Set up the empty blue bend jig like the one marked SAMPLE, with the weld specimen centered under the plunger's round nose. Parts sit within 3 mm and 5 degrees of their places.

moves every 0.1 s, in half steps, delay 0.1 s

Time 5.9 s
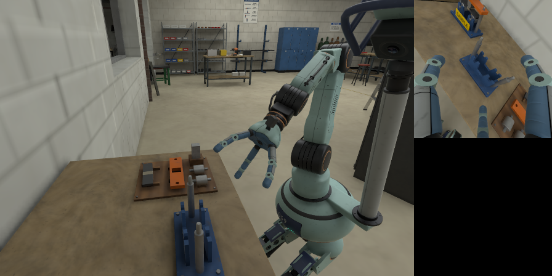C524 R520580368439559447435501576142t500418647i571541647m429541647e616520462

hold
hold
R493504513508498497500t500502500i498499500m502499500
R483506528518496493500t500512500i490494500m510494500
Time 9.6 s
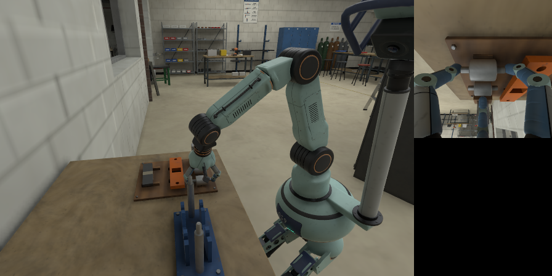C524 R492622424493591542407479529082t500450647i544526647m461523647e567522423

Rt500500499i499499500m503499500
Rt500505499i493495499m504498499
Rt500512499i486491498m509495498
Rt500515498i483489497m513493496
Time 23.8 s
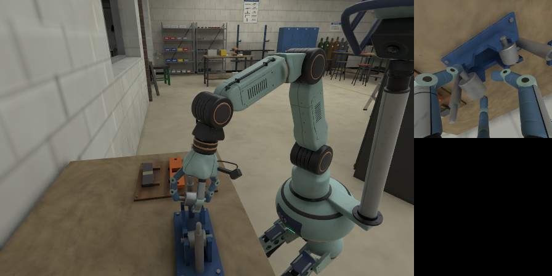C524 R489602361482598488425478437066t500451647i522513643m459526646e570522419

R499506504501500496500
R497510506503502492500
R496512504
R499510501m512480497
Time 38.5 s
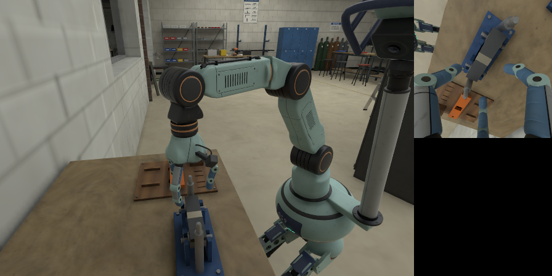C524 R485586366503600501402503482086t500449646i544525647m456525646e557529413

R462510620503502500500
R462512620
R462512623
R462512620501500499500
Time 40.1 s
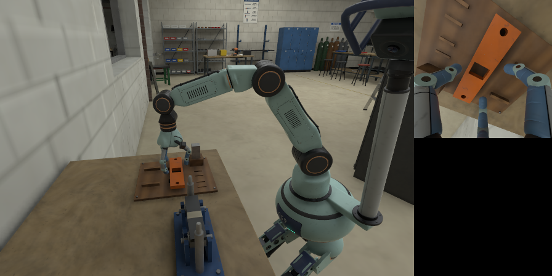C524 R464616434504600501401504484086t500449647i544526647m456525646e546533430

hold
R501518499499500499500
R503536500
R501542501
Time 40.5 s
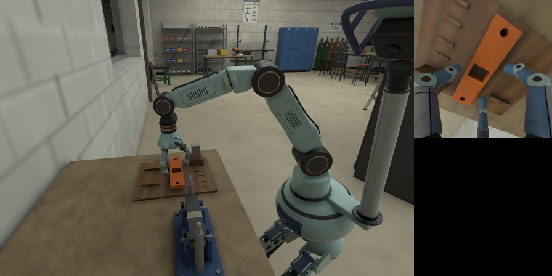C524 R464620434505600501401505484086t500449647i544526647m456525646e545533431

R501536499
R501520499
hold
Rt500512500i490494500m511494501
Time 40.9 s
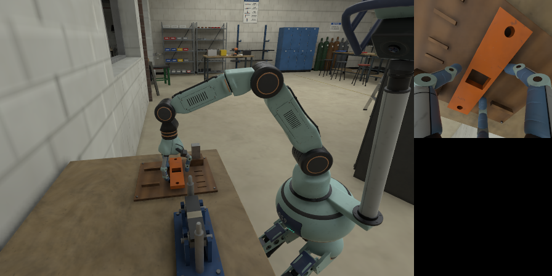C524 R465624434504600502401504484087t500449647i544526647m455526645e545533430

R500510500497500497500
Rt500512500i498499500m512494501
Rt500499500i504500500
Rt500499500
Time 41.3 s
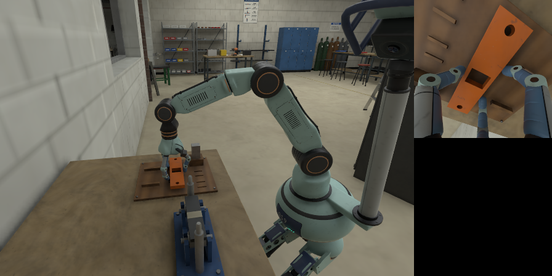C524 R464624434503600502401503484078t500457647i540525647m457525646e545533430

Rt500501500i499498500m501500501
Rt500509499i490493499m509495500
Rt500518496i478487495m520489497
Rt500526492i469481490m532482491
Rt500525491i473479489m534481489
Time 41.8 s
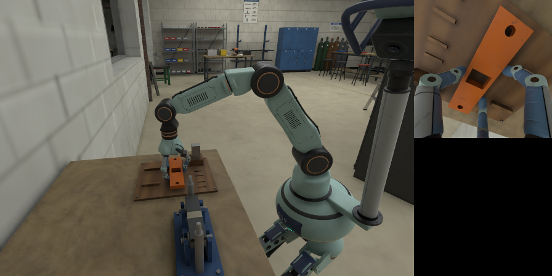C524 R464624434503600502401503484068t500460647i532523646m459523645e545533430

Rt500529490i480479491m528479490
Rt500528491i482480491m518481492
Rm512482494
Ri485480491
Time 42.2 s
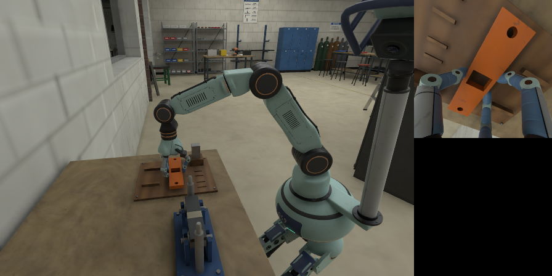C524 R464624434505600501402505483050t500461646i520523643m480523643e544534430

Ri488480492m510481494
hold
Ri489479493m510480494
R501494499
R503478500
R503450500i490478492m510480493
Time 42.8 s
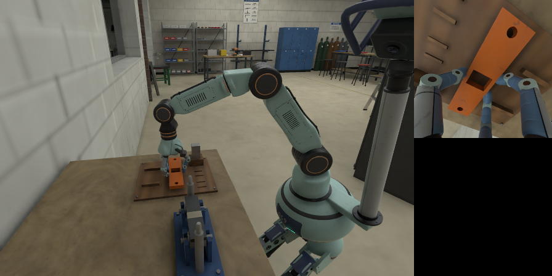C524 R464624434506600501402506483049t500460646i518522643m480522643e544534431

R501420499
R501398499i492480493m508481494
R501390499
R504394490
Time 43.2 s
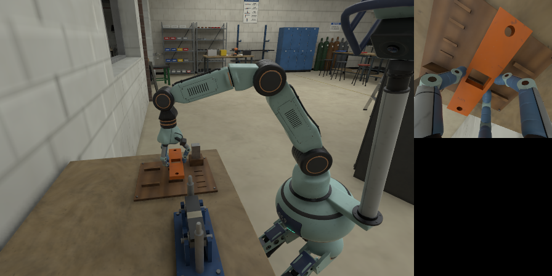C524 R465607433504600501401504483048t500459647i518520643m481521643e549531431

R509400475i493479493m507480494
R514412449i488483492m512484493
R521436425
R526462412
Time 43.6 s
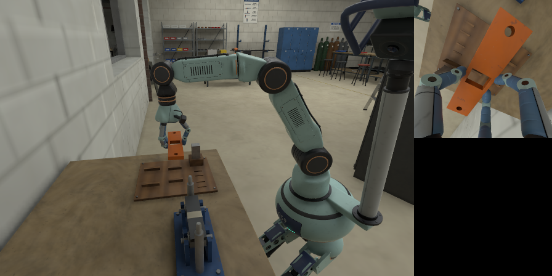C524 R467588425504600501401504484048t500459647i517520643m481521643e552529428

R527478405
R527488402
R527492402
R527492405i490482492m509483493
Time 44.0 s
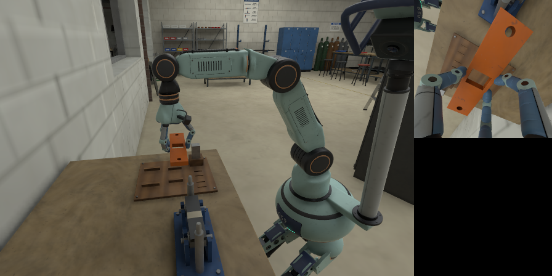C524 R473584404504600501401505484047t500459647i516521643m482521643e555528422

R527490405
R528490401m510484493
R527490400
R526490404
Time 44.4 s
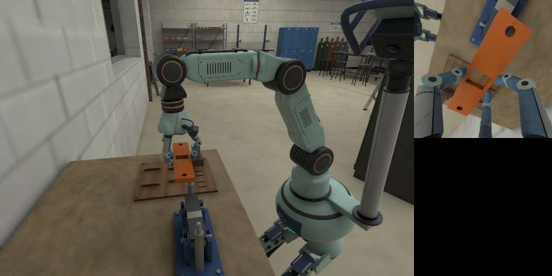C524 R479583382504600502401504484047t500459647i516521643m482521643e555529416

R527490405
R527492405
R523498415500498500500
R517508438
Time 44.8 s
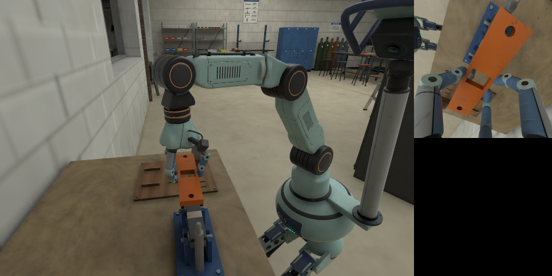C524 R484583362504600502401504483047t500459647i516521643m482521643e553533408

R511518466499500499500
R504518490
hold
R501496501
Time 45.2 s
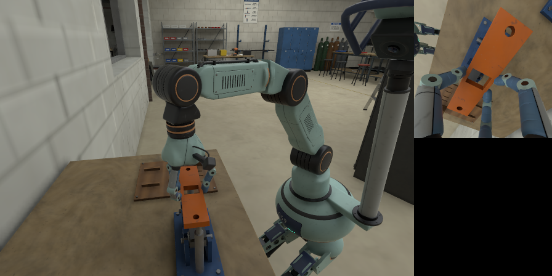C524 R486587355504600502402505483047t500459647i516521643m483521643e553534406

hold
hold
R506500503499500499500
R510506504496500499500
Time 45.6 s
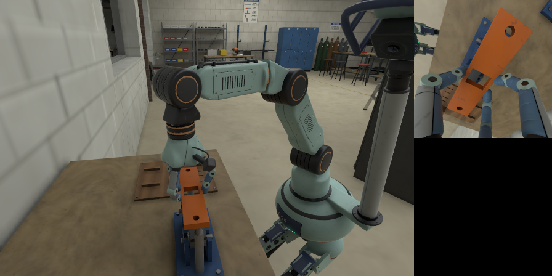C524 R487588355505600501402505483047t500459647i516521643m483521643e553534406

R508508503
R503510503
R500514500
R500516500
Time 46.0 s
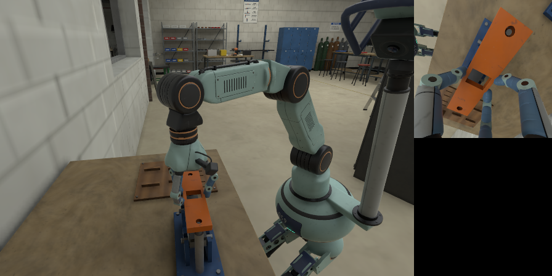C524 R487592355505600500402505483047t500459647i516521643m483521643e554533407

R501516501
R501512501
R501504501
hold
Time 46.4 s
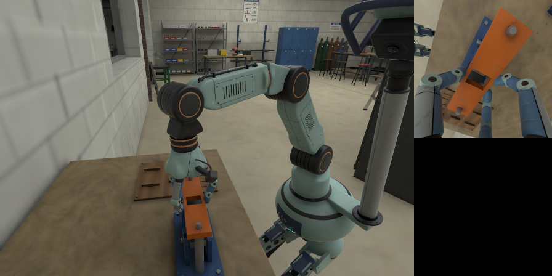C524 R488595355505600500402505483047t500459647i516521643m483521643e554532407

hold
R500494500
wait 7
R500500500t500529491i488487493m511488494
Rt500520494i496492497m504493498
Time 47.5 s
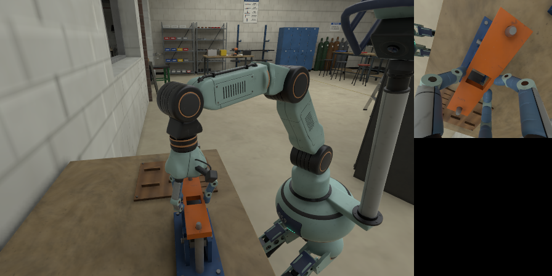C524 R487595355505600500402505483047t500459647i516521643m483521643e554533407

Rt500504498i511500502m490501502
Rt500494500i522506504m479506504
Rt500493500i524507504m477506504
Rt500493500i522507502m479506502
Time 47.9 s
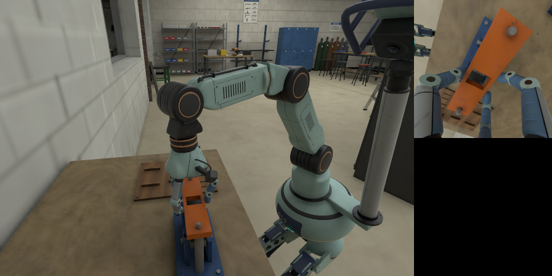C524 R487595355505600500402505483069t500455647i532526646m467526646e554533407

Rt500496500i511498500m490498500
Rt500499500i504496500m497496500
Rt500501500i499496500
hold
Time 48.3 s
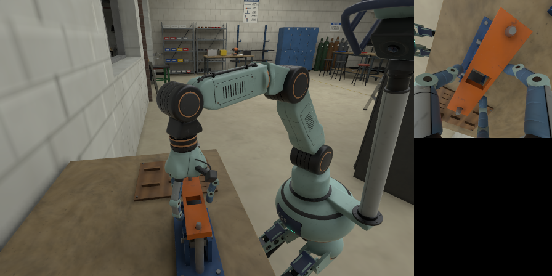C524 R487595355505600500402505483080t500452647i542524647m458524647e554533407

hold
hold
R504482501t500505500i496497500m504498500
R504460504
R497438517499506501500t500505500i500499500m504497500
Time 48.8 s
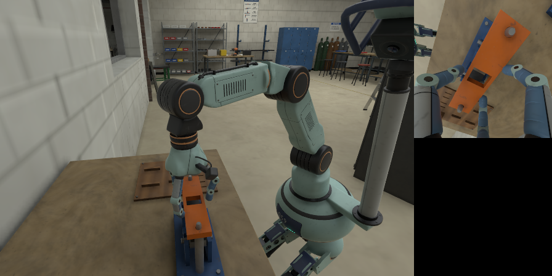C524 R488591355505600500402505483074t500456647i539523647m461523647e555532407

R487430535496514504500t500504500i502501500m504497500
R472460571489530508500t500506499i491495499m508495499
R460498602484546513500t500502500i495498500m502499500
R456516617482552516500i496498500
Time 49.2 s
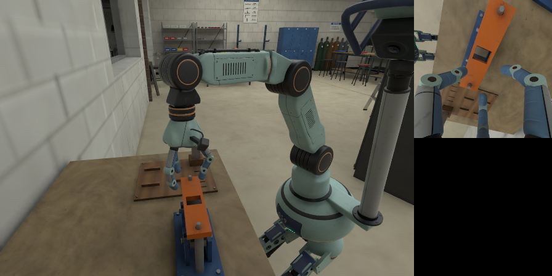C524 R482582370498600492400498506062t500461646i535520646m467519646e560527416

R457520616482552516500
R464520617483552517500t500499500
R473520623483552517500
R488518624483552517500
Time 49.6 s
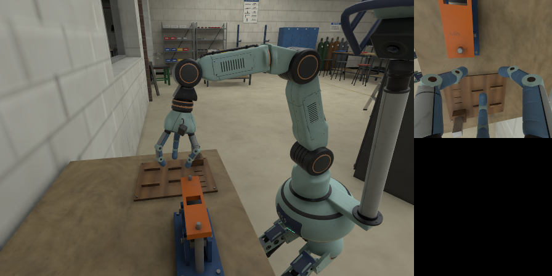C524 R473587396480596481411491545065t500460646i535520647m465520647e571520426

R501518623484550516500
R515520626484550516500
R528518622486548514500
R539516622486546514500
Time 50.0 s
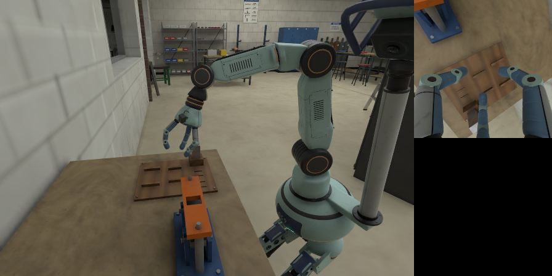C524 R475591423462590480436490576065t500460646i535520647m465520647e584517429

R546516620486546514500
R549518617487544513500
R546518615487542510500
R541520603487540510500
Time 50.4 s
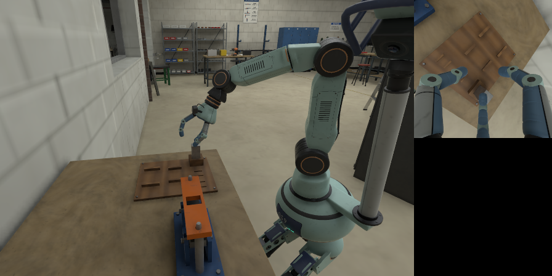C524 R485594450447584484465496594065t500460646i535520647m465520647e594516424

R531522582492532508500
R515526550496520504500
R500530523499510501500
R494522506
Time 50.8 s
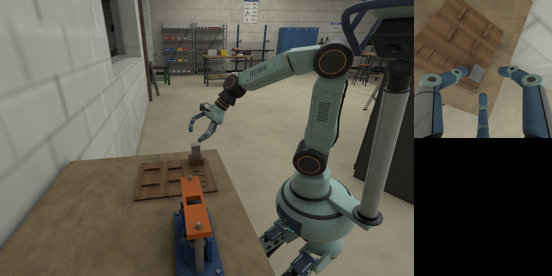C524 R489599462441580489482500598065t500460646i535520647m465520647e592516423

hold
hold
hold
R496512499
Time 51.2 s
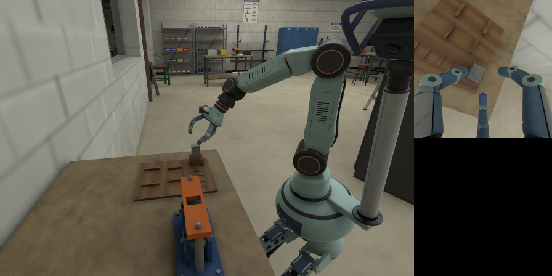C524 R489600462442581490482499598065t500460646i535520647m465520647e592516423

R493526499497500500500
R490532499
R487534499
R490528499
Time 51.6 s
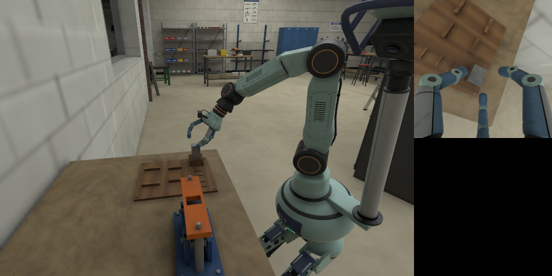C524 R486607462442580489482500598065t500460646i535520647m465520647e588516426

R493522499
R497512500
R500504500
hold
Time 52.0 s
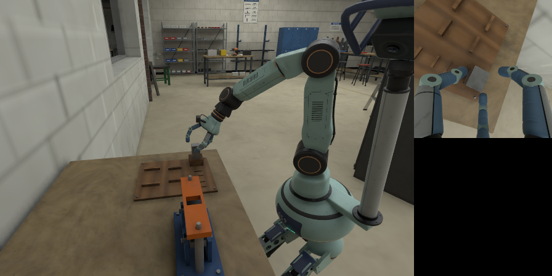C524 R486610461442580489482500598065t500460646i535520647m465520647e586517427

Rt500506500i495497500m505497500
Rt500512500i490494500m510494500
Ri490494500m510494500
Rt500508500i489494500m511494500
Rt500497500i489494500m511494500
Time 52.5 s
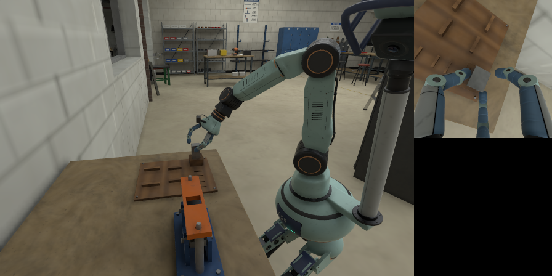C524 R486610461442580489482500598045t500469647i526515647m474515647e586517427

Ri489494500m511494500
Rt500502499i497498499m506497499
Rt500512497i493496496m507496496
Rt500520494i487492491m513492491
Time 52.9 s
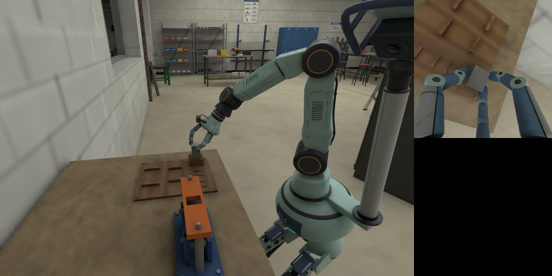C524 R486610461442580489482500598032t500466647i517510646m484510647e586517427

Rt500523492i481488487m518488487
Ri484487489m515488489
Rt500524491i490487493m510488493
Rt500524491i495488496m506489495
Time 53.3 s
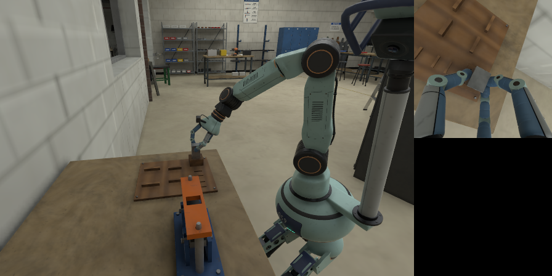C524 R486610461442580489482501598020t500469647i507509642m493509642e586517427

Ri496488496m505488495
hold
R499496501t500524490i496487494m505487494
R499482501
R500466500i497486495m505487494
R503450500
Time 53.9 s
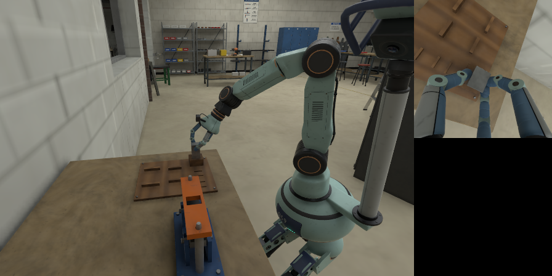C524 R485607461442581489482500598020t500469647i507509642m492509642e587517426

R500442494t500525490i498486496m504486495
R492446466
R485446431t500525489i499485496m503486495
R483454412499500499500
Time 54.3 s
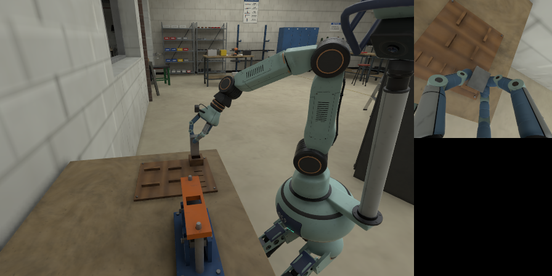C524 R484596454442581490482500598020t500469647i507509642m492509643e594516424

R480458404
R478462404499500499500i501485496m503486495
R479464402497500497500
R482462400497498497500
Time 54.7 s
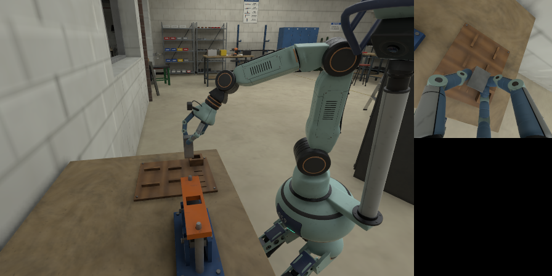C524 R479588432444582490483500598020t500469647i507509642m492509643e598515427

R485462402i502485496m502486495
R490462402499500499500
R497462401499500496500t500526489i503484497m501485496
R503460398
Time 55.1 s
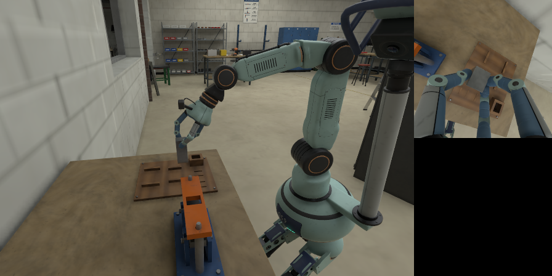C524 R476580410445583490482500598020t500469647i507509642m492509643e596515431

R509460401497500497500
R516462402
R520462404500498497500
R527460402500498497500
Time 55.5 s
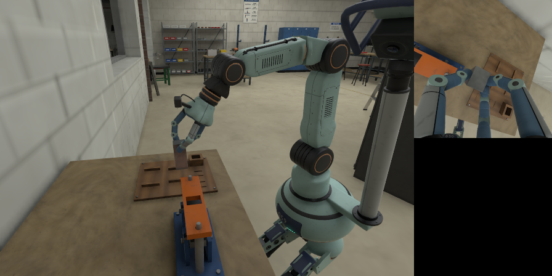C524 R479572389447584491482499598020t500469647i508509643m492508643e591515433

R530462405499500496500
R533462405
R533468408499498496500
R530494417
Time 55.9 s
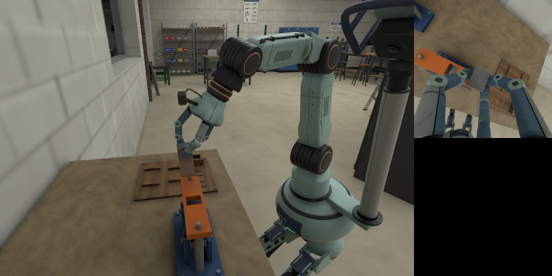C524 R486565368449586492482499598020t500469647i508509643m492508643e584517430

R526520429
R514534460499500499500t500526488i503485497m500485495
R507532487
R503518500
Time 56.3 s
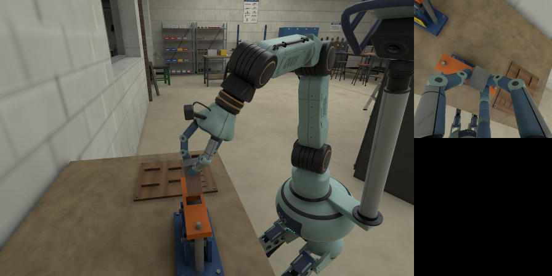C524 R489571358450586492482499598020t500469647i508509643m492508643e581518427

hold
R501496501
hold
hold
R499500501501498499500
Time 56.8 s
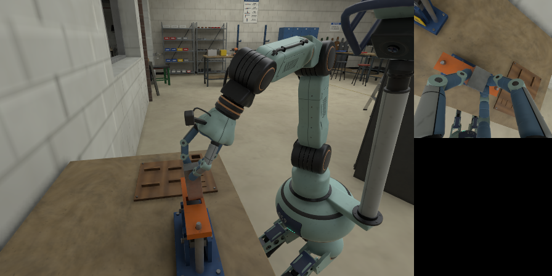C524 R489572358450586491482499598020t500469647i508509643m492508643e581518427

R496504501
R496504501
R500502500
R500500500
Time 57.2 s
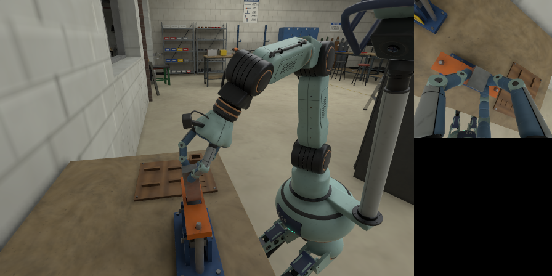C524 R489574358450586492481499598020t500469647i508509643m492508643e580518426

hold
R497496500
R496496499
hold
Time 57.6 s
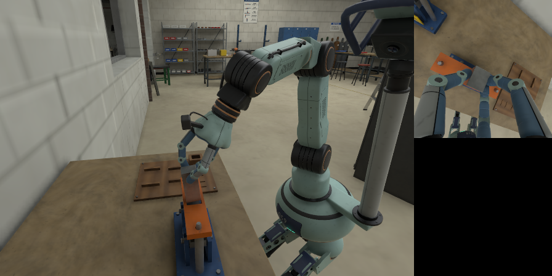C524 R488574358450586492481499598020t500469647i508509643m492508643e579518426

R501498501
R506500503499500504500
R508502503499500507500
R510502501497500508500
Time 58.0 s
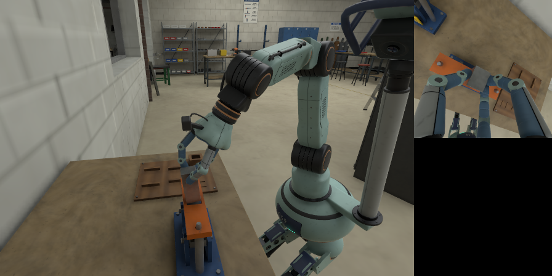C524 R488575358448585491481498598020t500469647i508509643m492508643e581518427

R510504501497500508500
R510506501499500507500
R507506501499500507500
R507506501
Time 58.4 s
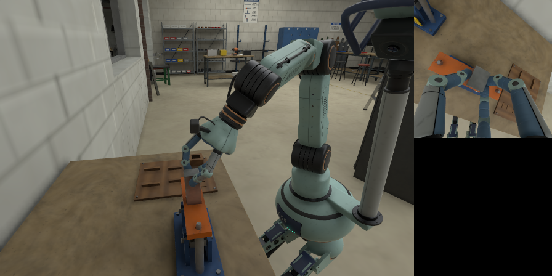C524 R490577358443582490481498598020t500469647i508509643m492508643e583517429

R506506500500500503500
R501508501
R501508501
R501506501
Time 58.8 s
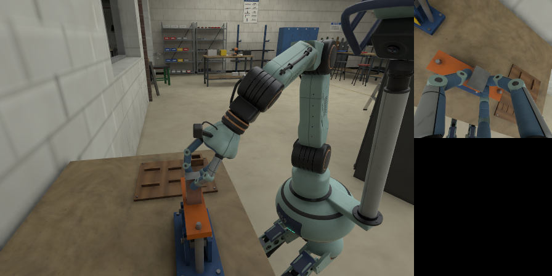C524 R490580358442581491481498598020t500469647i508509643m492508643e583517429

R501506501
R501508501
R503508500
R503506500
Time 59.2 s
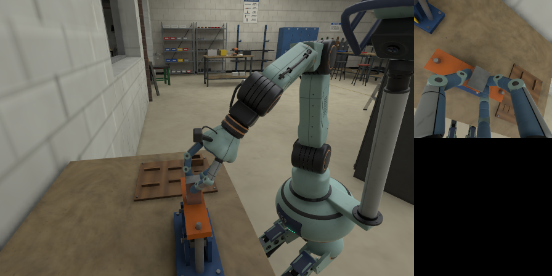C524 R490582358442581491481498598020t500469647i508509643m492508643e583517429

R501506501
R501508501
R501508501
R501508501
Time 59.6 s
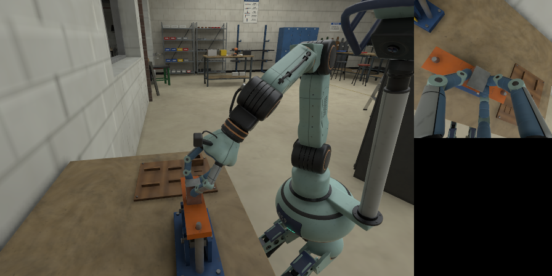C524 R490585358442581491481498598020t500469647i508509643m492508643e582517429

R501506501
R501504501
hold
hold
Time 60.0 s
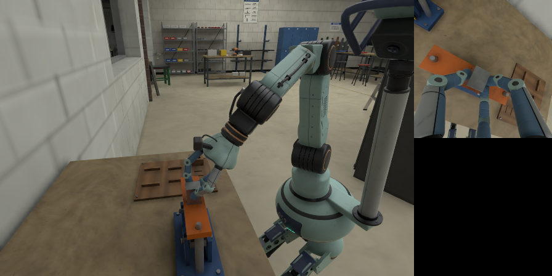C524 R490586358442581490481498598020t500468647i508508643m492508643e582517429

hold
R501502501t500517494i500495499m502495498
Rt500503499i500498500m500498500
Rt500498500i502501500m498501500
Rt500496500i504501500m496501500
Rt500495499i511505501m489505501
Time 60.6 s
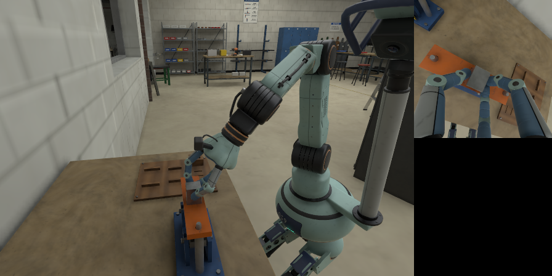C524 R490586359442581490481498598025t500465647i509510642m491510643e582517429

Rt500495500i519507503m482507503
Rt500498499i516506503m485506503
Rt500503500i510503503
R501496499t500494500i514506502m486506502
